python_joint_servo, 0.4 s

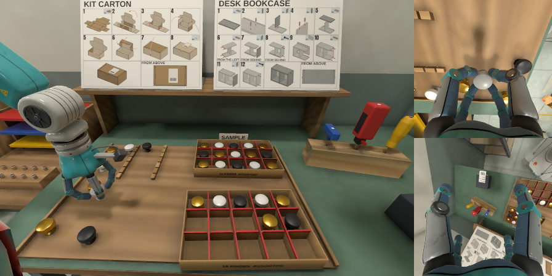R joints 128 21 -92 57 -71 105 147, 495 -43 569, 24 -34 -91, 4 94 -34, 126, tips 0 -73 123, 72 0 123, 0 72 123, -72 0 123. L joints 31 92 -85 124 -127 43 -41, 216 446 73, 1 -1 -100, -13 -99 0, 29, tips 0 22 123, 22 0 123, 0 -21 123, -21 0 123. Torso joints 591. Base. Head 37 32. Camera 147 54 407, 68 51 -53, 60 -80 0
right.servo_j([2.233, 0.365, -1.610, 1.003, -1.247, 1.830, 2.562])
right.gripper.move(0.126)
right.move_thumb(0.000, -0.073, 0.123)
right.move_index(0.072, 0.000, 0.123)
right.move_middle(0.000, 0.072, 0.123)
right.move_ring(-0.072, 0.000, 0.123)
left.servo_j([0.536, 1.598, -1.489, 2.169, -2.223, 0.754, -0.712])
left.gripper.move(0.029)
left.move_thumb(0.000, 0.022, 0.123)
left.move_index(0.022, 0.000, 0.123)
left.move_middle(0.000, -0.021, 0.123)
left.move_ring(-0.021, 0.000, 0.123)
torso.move(0.591)
base.move(0.000, 0.000, 0.000)
head.move(0.647, 0.560)

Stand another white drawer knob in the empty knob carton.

right.servo_j([2.233, 0.365, -1.610, 1.002, -1.247, 1.830, 2.560])
left.servo_j([0.621, 1.489, -1.458, 2.221, -2.216, 0.918, -0.603])
left.gripper.move(0.014)
left.move_thumb(0.000, 0.017, 0.122)
left.move_index(0.015, 0.000, 0.121)
left.move_middle(0.000, -0.015, 0.121)
left.move_ring(-0.015, 0.000, 0.121)
